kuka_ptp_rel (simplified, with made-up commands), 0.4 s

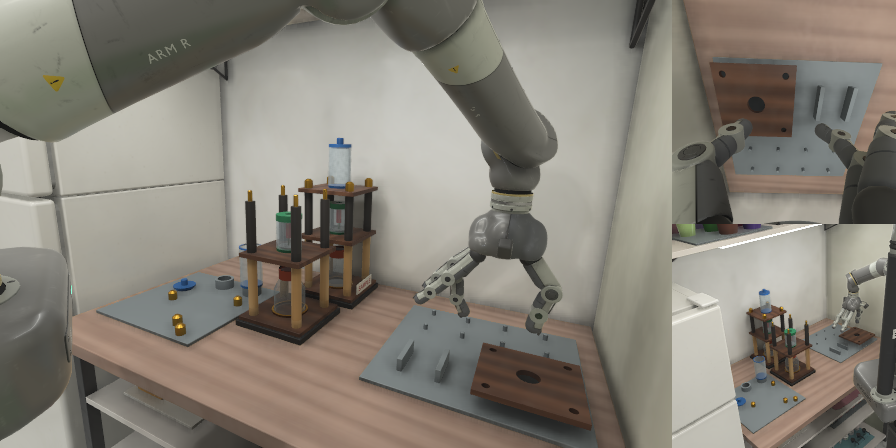R joints 27 57 33 70 -50 72 -129, 742 -100 144, 2 2 -100, -45 89 1, 86, tips 0 -56 176, 30 123 158, 0 53 178, -30 124 157. Torso joints 803. Base. Camera 187 -419 417, 56 80 -21, 82 -57 2

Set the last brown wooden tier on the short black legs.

PTP_REL {A1 -0.75, A2 4.81, A3 -1.38, A4 -2.12, A5 -0.82, A6 -2.52, A7 0.12}
GRIP(86.6)
